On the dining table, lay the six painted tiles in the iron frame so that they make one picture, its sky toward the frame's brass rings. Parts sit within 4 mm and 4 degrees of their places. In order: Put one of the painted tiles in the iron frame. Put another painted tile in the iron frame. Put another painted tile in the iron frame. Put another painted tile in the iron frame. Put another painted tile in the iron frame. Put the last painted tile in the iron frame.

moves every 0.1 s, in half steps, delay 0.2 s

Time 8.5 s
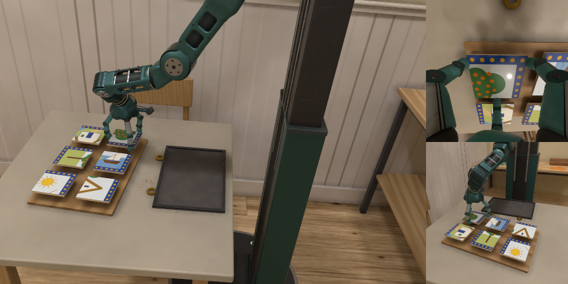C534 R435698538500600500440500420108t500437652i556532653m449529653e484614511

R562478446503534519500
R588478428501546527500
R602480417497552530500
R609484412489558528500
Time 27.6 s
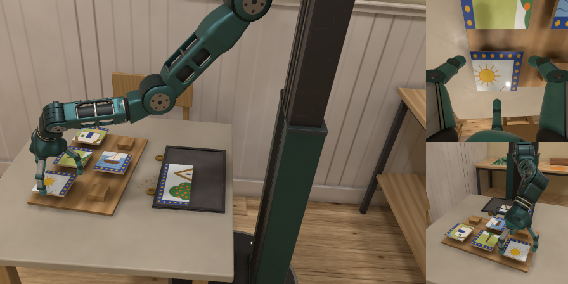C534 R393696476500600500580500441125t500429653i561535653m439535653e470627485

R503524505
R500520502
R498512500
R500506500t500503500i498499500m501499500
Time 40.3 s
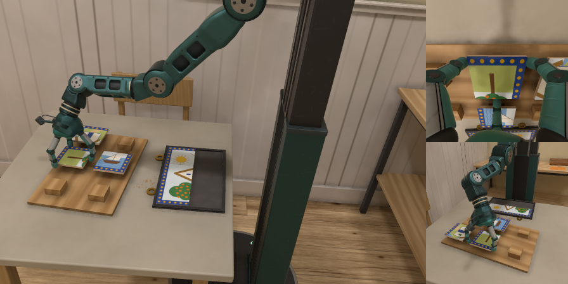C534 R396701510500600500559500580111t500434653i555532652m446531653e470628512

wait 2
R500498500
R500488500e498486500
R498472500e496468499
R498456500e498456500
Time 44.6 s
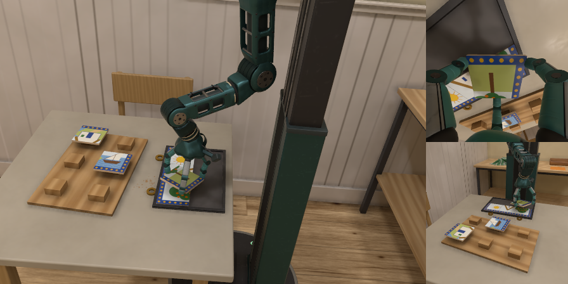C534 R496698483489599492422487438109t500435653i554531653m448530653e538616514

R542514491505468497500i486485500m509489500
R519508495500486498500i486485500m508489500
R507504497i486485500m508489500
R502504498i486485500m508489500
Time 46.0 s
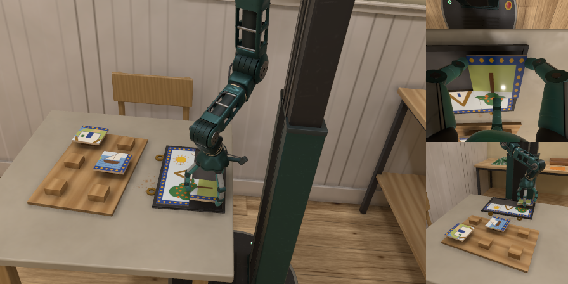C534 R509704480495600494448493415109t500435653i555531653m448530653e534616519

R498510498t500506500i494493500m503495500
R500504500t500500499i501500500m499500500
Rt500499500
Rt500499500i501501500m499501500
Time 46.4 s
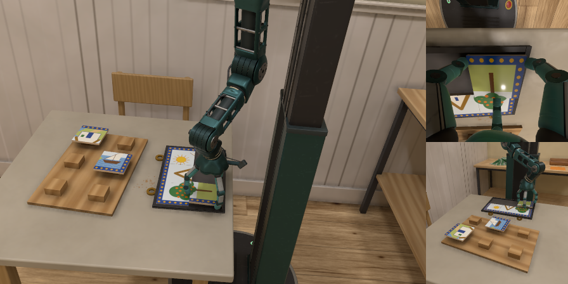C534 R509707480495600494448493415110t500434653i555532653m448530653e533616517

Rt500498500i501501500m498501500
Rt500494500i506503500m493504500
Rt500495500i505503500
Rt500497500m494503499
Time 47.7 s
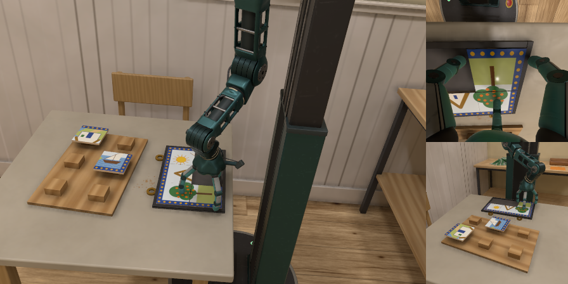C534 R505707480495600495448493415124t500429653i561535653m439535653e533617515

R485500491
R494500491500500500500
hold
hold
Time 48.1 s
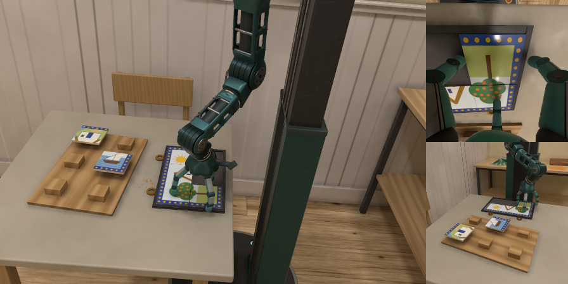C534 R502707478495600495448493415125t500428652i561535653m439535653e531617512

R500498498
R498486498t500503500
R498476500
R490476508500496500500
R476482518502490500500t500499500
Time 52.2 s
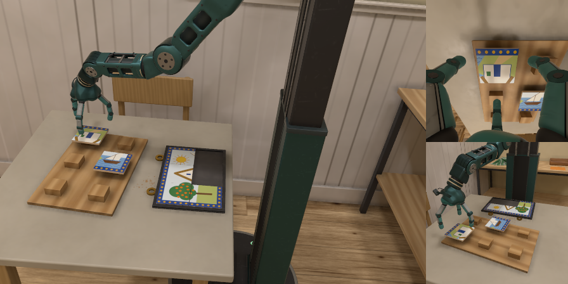C534 R402690544500600500580500441124t500429652i561535653m439535652e476613516

R500530500e504546499
hold
R500502500
hold
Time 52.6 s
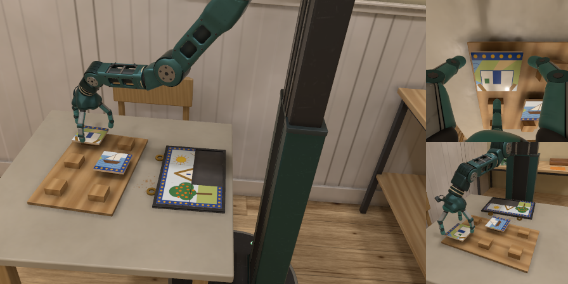C534 R402696544500600500580500441124t500429652i561535653m439535652e477621515

hold
hold
R500510500
R502522498
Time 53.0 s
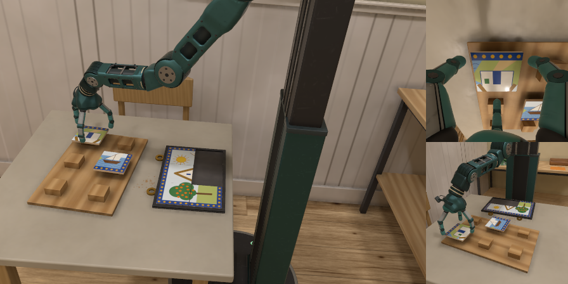C534 R402696544500600500580500441124t500429652i561535653m439535652e477621516

R502526498
R502522500
R500512500
R500506500t500503500i498499500m502499500
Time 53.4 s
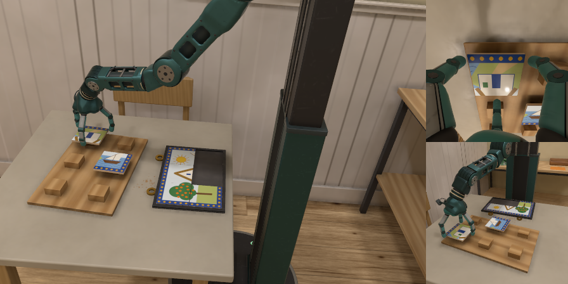C534 R402700544500600500580500441124t500429652i561535653m439535652e476620516

Rt500509500i493496500m507496500
R500502502i499499500m501499500
Rt500504501i495497501m505497501
Rt500506501i489494501m510494501
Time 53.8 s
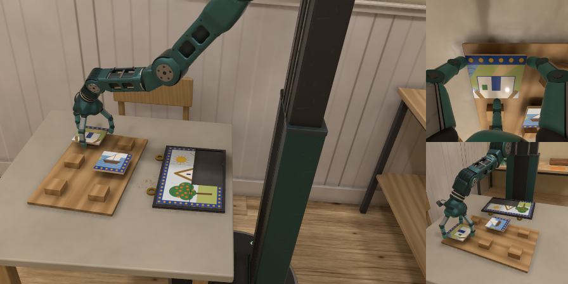C534 R402701544500600500580500441115t500435652i557533652m443533652e475620516

Rt500511501i481489501m518490501
hold
Rt500515499i480489499m515491499
Rt500515500
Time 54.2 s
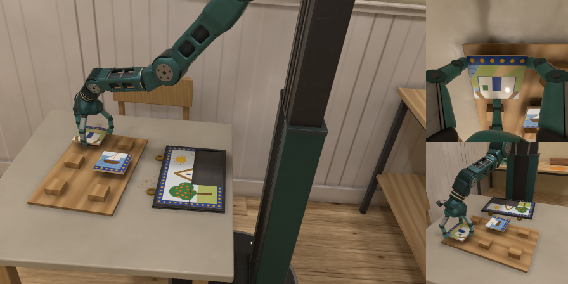C534 R402701544500600500580500441108t500436653i556532653m449530653e475620516

R500498500
R500486500
R500472500
R498464500
R500464498
R500476498
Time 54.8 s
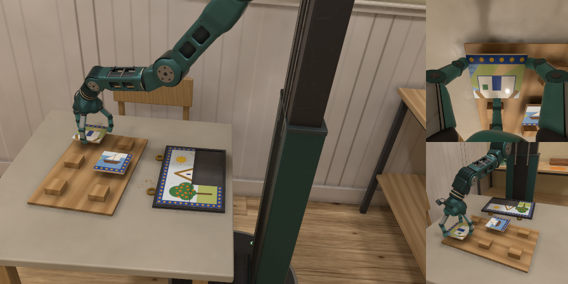C534 R402698544500600500580500441107t500436653i555532653m450529653e477621516

Rt500516500i483488500m512493500
Ri483488500
Ri483488500
Ri483488500 B499500500
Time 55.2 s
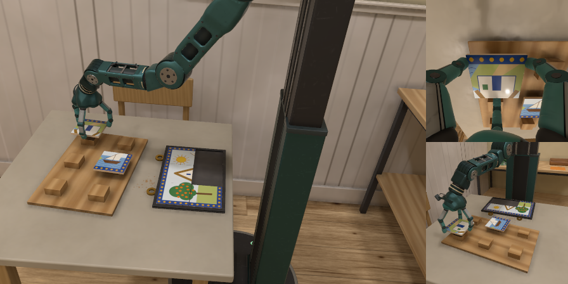C534 R402694544500600500580500441107t500436653i555532653m450529653e478622515

Ri483488500 B491500500
Ri483487500 B476500500
Ri483487500m512492500 B460500500
Ri483487500 B450500500
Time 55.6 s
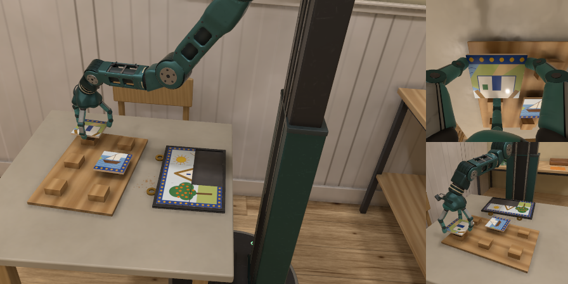C534 R404694544501600500580500441107t500436653i555532653m449529653e482622515

Ri483487500 B449500500
Ri484486500 B456500500
Ri484486500m512492500 B471500499
Ri484486500m512492500 B487500500
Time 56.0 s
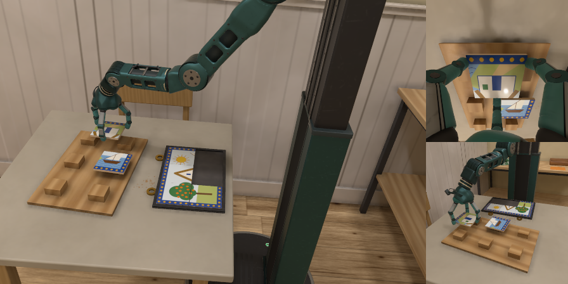C534 R427693542499600500580501441107t500436653i555532653m450529653e502622514

Ri484486500m512492499
Ri484486500m512492499
Ri484485500m512492499
Ri484485500m511492500
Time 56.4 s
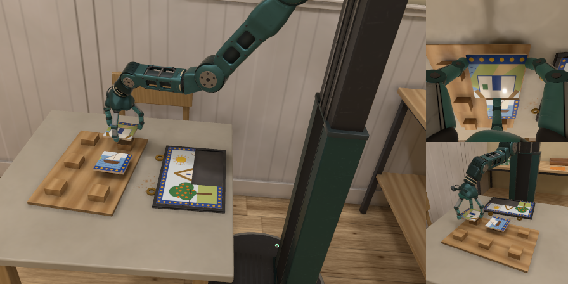C534 R429694542500600500580500441107t500436653i555532653m450529653e505622514

Ri484485500m511492500
Ri484485500m511492500
Ri484485500m511492500
Ri484485500m511492500
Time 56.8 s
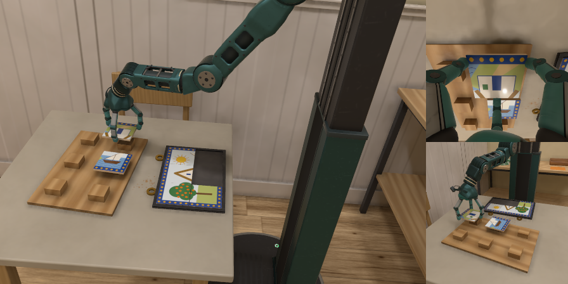C534 R430694542500600500580500441107t500436653i555532653m449529653e505622514

Ri484485500m511492500
Rt501516500i484484500m511492500
R511496496500506500500t501516500i484484500m511492500
R526498488500514500500t501516500i484484500m510492500
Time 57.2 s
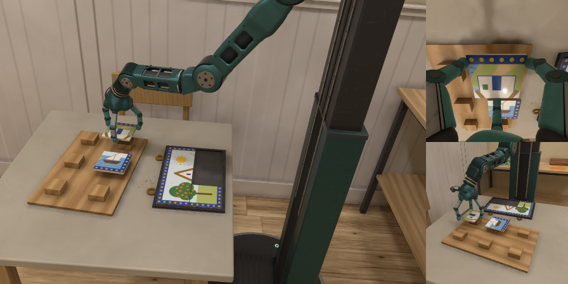C534 R429694542500600500580500441107t500436653i555532653m449529654e505622514

R551500475498526502500t501516500i484484500m510492500
R578500463498540502500t501516500i485484500m510492500
R598500454498550500500t501516500i485484500m510492500
R608500450496556499500t501516500i485484500m510492500
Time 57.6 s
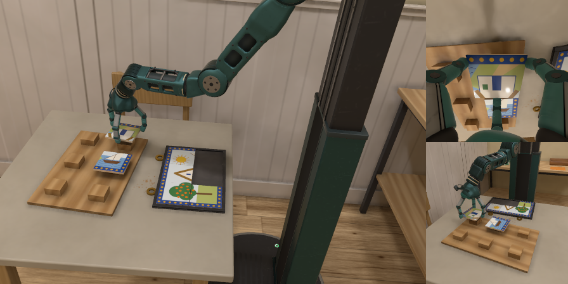C534 R437694539499600499572500430107t500436653i555532653m449529654e515628509

R610506451496558499500t501516500i485484500m510492500
R608514450496558499500t501516500i485483500m509492500
R608520450496556497500t501516500i485483500m509492500
R608522450496556497500t501516500i485483500m509492500
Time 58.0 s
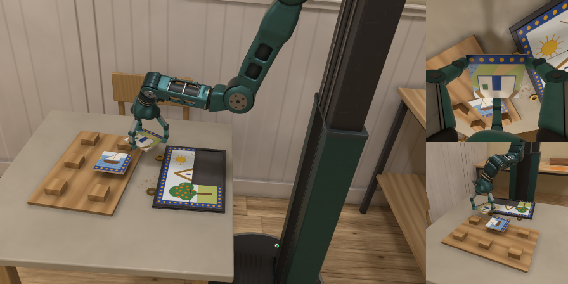C534 R461695527497600497534498406108t500436653i555532653m449529654e534634503

R608520450494558497500t501516500i485483500m509492500
R611516449494558497500t501516500i485483500m509492500
R613512449494558497500t501516500i485483500m509492500
R611510449494558497500t501516500i485483500m509492500
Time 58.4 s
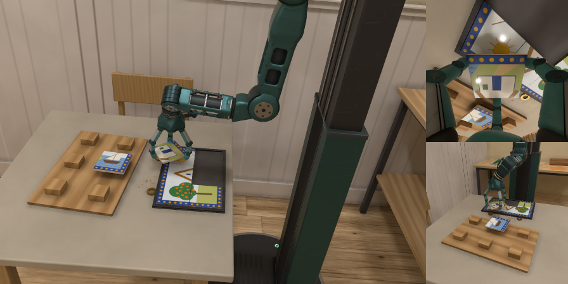C534 R481698518497600496498496400108t500436653i555532653m449529654e551636500

R602510453494554497500t501516500i485483500m508492500
R591512457492546497500t501516500i485483500m508492500
R564510469494534497500t501516500i485482499m508492499
R538508482496520497500t501516500i485482499m508492499
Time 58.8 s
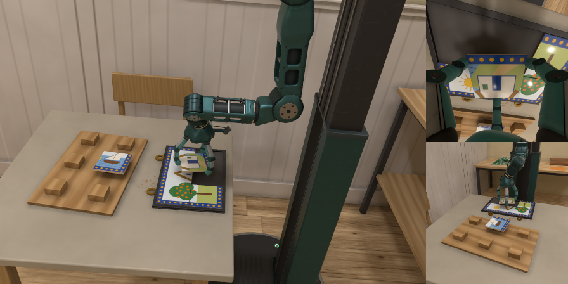C534 R503700508495600495460493409108t500436653i555532653m449529654e565635502

R514506492496508497500t501516500i485482500m508492500
R505506497t501515500i485482499m508492500
R500506498t501515500i485482499m508492500
Rt501515500i485482499m508492500
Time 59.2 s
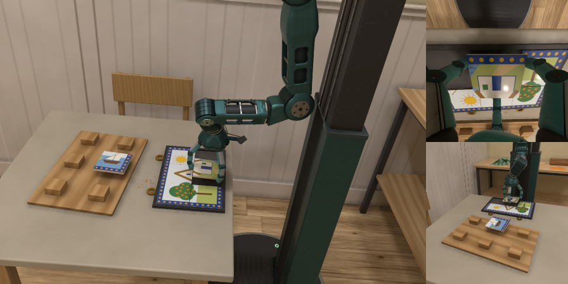C534 R510702505495600493448492415108t500436653i555532653m449529653e568634503

R500502500t501515500i485482500m507492500
Rt501515500i485482500m507492500
R500500500t501515500i485482500m507492500
Rt501516500i485482499m507492500
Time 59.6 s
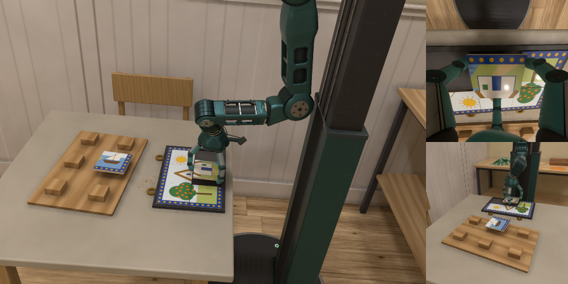C534 R510703505496600493448492415108t500436653i555532653m449529653e568634503

Rt501516500i485482499m507492500
R498504500t501516500i485482499m507492500
R496512501t501515500i485482500m507492500
R493516503t501515500i485483500m507492500
R496516501t501514500i484485500m507492500
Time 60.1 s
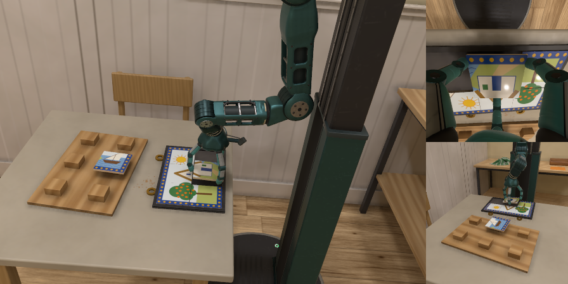C534 R510704505496600493448491415108t500436653i555532653m449529653e568634503

R498512500t501507500i493492500m503496500
Rt500499500i500500501m499500500
Ri501501500
Rt500499500i501501500m498501500
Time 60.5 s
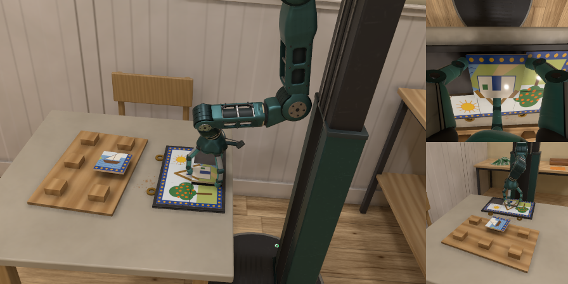C534 R509707505496600493448491415110t500434652i556532653m448530653e567634502

Rt500498500i501501500m498501500
Rt500494500i506504500m492505500
Rt500495500i505503500m492505500
Rm493504499
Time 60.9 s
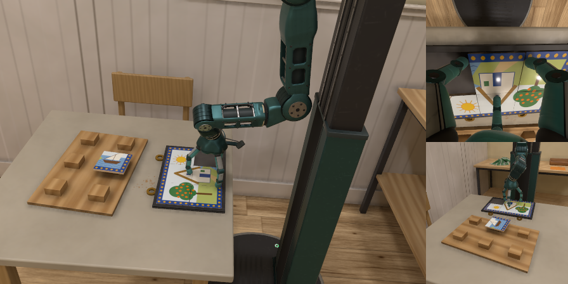C534 R509707505496600493448491415118t500431653i559534653m444532653e567634502

hold
hold
hold
hold
R492500499
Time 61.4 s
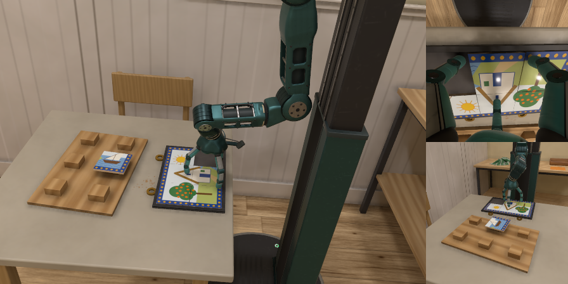C534 R509707505496600493448491415125t500429653i561535653m439535652e567634502

R480500496
R470500495502500500500
R469500492
R475500490
R486500489
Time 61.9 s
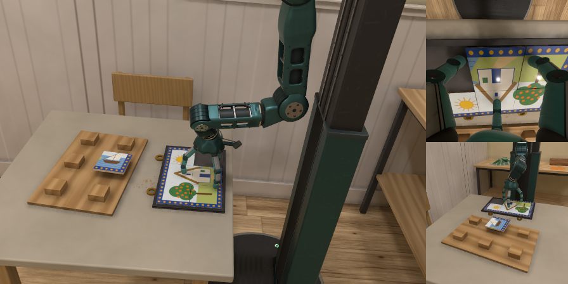C534 R505707504496600493448492415125t500429653i561535653m439535652e562635502

R495500491t500501500
R499500496
Rt500504501
hold
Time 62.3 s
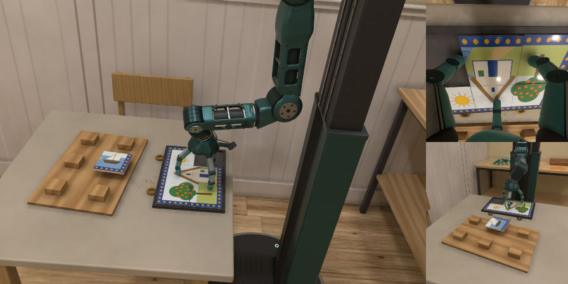C534 R502707503496600494449492415126t500426652i561535653m439535652e560635502

Rt500505501
R498492498
R498478498t500506501
R492474499500496500500
R484482501500490498500t500501500
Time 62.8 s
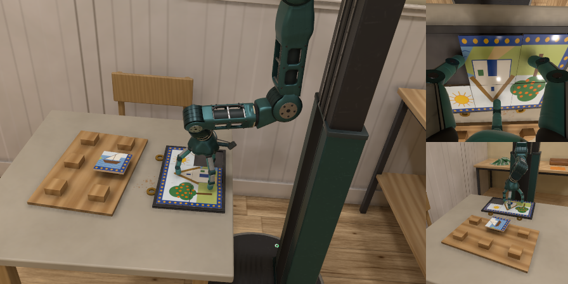C534 R502705502496600493449492415124t500430653i561535653m439535652e560635502

R455486502502474500500t500498499
R424486505504456501500
R402482505506442501500
R389480505506434503500t500499500
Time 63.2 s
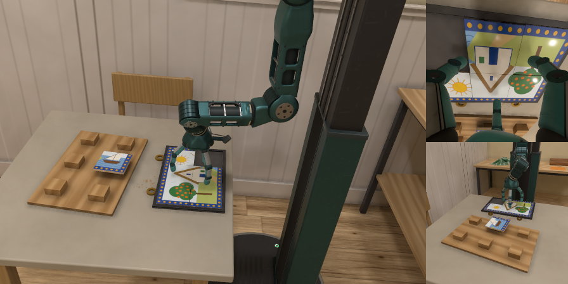C534 R493701503497600494465493407124t500430652i561535653m439535652e554636501

R386476504504432503500
R385472506504432501500
R387474506506434501500
R387482504506432503500
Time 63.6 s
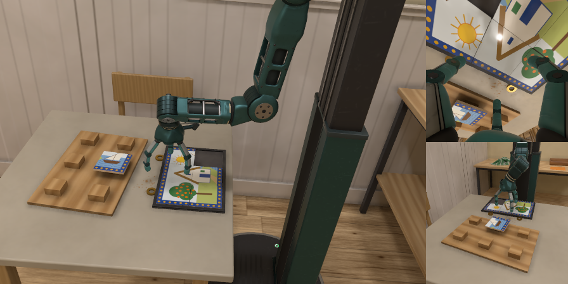C534 R467695504499600496518497402124t500429652i561535653m439535652e538635499

R384490504504430503500
R381496505504430501500
R389500505504436501500
R406504504502444502500
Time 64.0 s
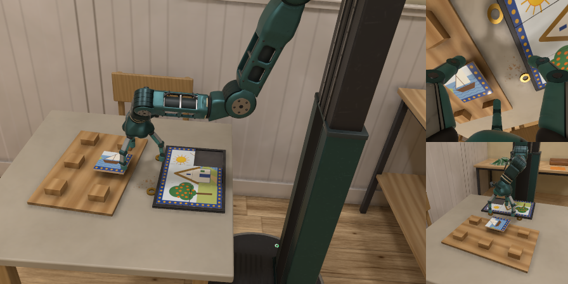C534 R446694505501600499558499419124t500429652i561535653m439535652e521631498

R435506503500460502500
R465506502500478502500
R488506500500492502500
R498504500
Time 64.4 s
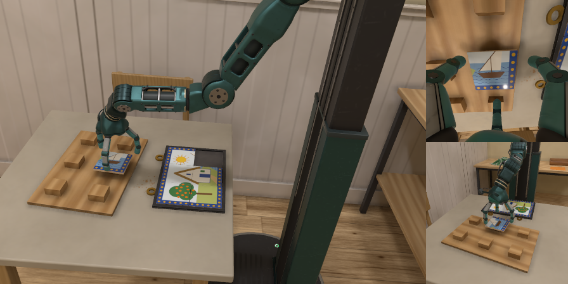C534 R431695506501600500580500441124t500429652i561535653m439535652e510625498

R500504498
R500506500
R500506500
hold
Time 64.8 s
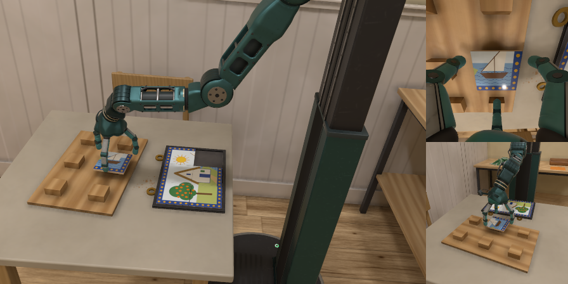C534 R431696506500600500580500441124t500429652i561535653m439535652e510625498

hold
hold
R502510500
R502520502
R499522504
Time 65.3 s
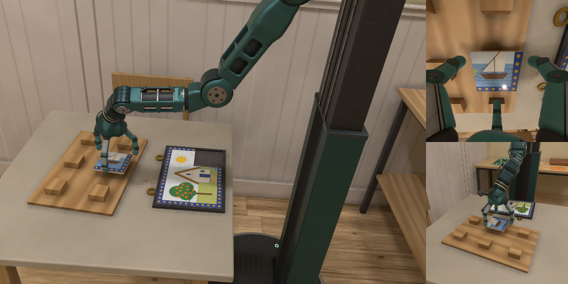C534 R431697506500600500580500440124t500429652i561535653m439535652e510625498

R498520502
R500512500
R500506500t500503500i499499499m502499500
R500502500t500509500i494496499m507496500
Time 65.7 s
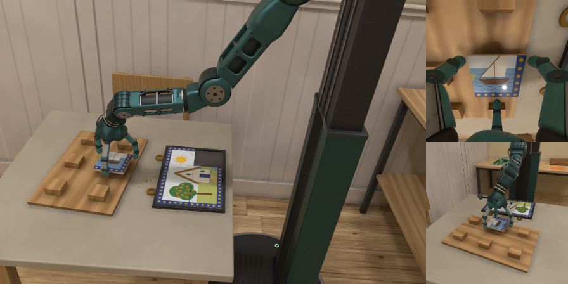C534 R431701506500600500580500440124t500429652i561535653m439535652e508625499

R500502500t500512500i490494500m510494500
Rt500501501i498499501m503498501
Rt500503501i493496502m506497501
Rt500509501i486492501m511494501
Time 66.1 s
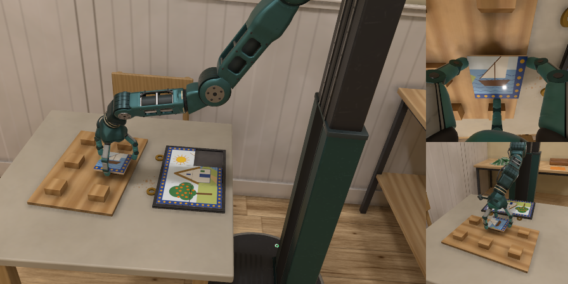C534 R431701507500600500580500440112t500435652i557533652m446531652e508624499

Rt500513500i482490500m516491500
Rm514492500
Rt500516500i481489500m516491499
R500498500
R500488500t500515500i481489499
R500474500
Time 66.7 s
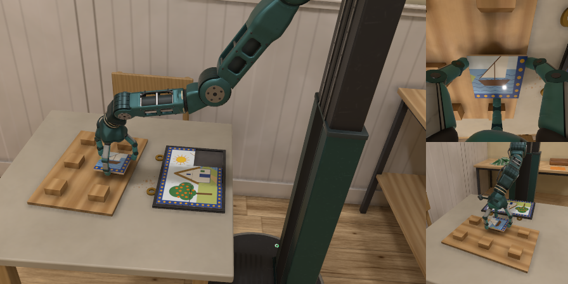C534 R431701506500600500580500440109t500436653i556532653m448530653e508625499

R502470500500504500500
R508476503500514500500
R515480507500536502500
R525482510500560502500
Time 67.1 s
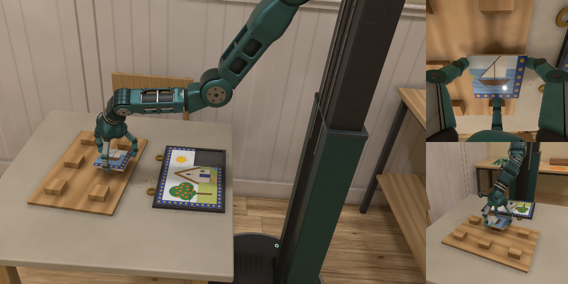C534 R431697506500600500579500439108t500436653i555532653m449530653e510625499

R534488516500582502500
R537494519498596502500
R537498521498602502500
R533500522498604502500
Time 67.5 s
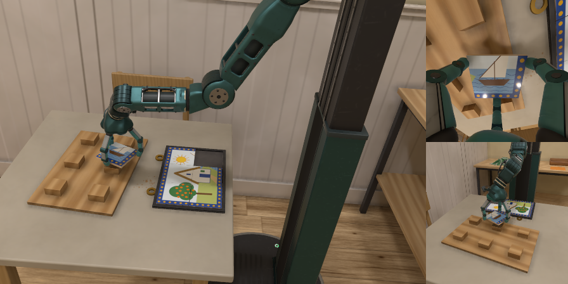C534 R437694509498600500543501410108t500436653i555532653m449530653e510626498

R526500525498604502500i482488499m515491499
R520498526496606501500i482488499
R513498529496604501500i482488499
R511498530496604501500i482488500
